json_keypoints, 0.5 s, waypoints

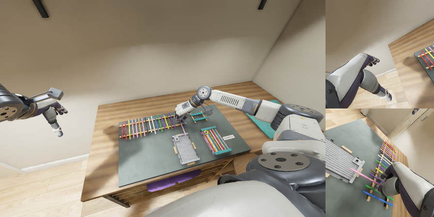R 482 -318 871, 7 2 -100, 24 97 4, 0, tips 15 37 124, 16 55 125, 6 44 72, -10 40 64, -22 39 57. L 545 200 1069, 0 0 -100, -100 0 0, 96, tips 15 12 123, 21 -106 124, 4 -106 125, -13 -107 122, -28 -104 102. Base. Camera 122 -34 1430, 64 -30 -71, -42 -91 0
{"right": {"points": [473.5, -320.6, 990.2, 479.6, -327.7, 870.1, 484.5, -308.3, 870.9], "thumb": [15.0, 37.4, 124.4], "index": [16.1, 55.4, 125.5], "middle": [6.2, 43.6, 71.7], "ring": [-9.5, 40.3, 63.5], "little": [-21.7, 39.2, 57.4]}, "left": {"points": [544.9, 200.6, 1189.2, 486.9, 200.4, 1069.2, 602.9, 200.5, 1069.2], "thumb": [15.1, 12.0, 123.1], "index": [21.1, -105.6, 124.2], "middle": [4.0, -106.2, 125.3], "ring": [-12.5, -106.9, 121.5], "little": [-28.1, -104.4, 102.2]}, "base": [0.0, 0.0, 0.000]}

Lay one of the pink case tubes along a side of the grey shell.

{"right": {"points": [348.8, -324.7, 985.3, 369.8, -326.5, 866.7, 374.5, -307.2, 869.0], "thumb": [14.7, 38.6, 123.4], "index": [16.0, 53.9, 124.9], "middle": [6.1, 43.4, 72.3], "ring": [-9.6, 40.4, 63.4], "little": [-21.5, 39.2, 57.3]}, "left": {"points": [545.4, 200.4, 1189.2, 487.4, 200.3, 1069.2, 603.4, 200.4, 1069.2]}, "base": [0.1, 0.7, 0.000]}
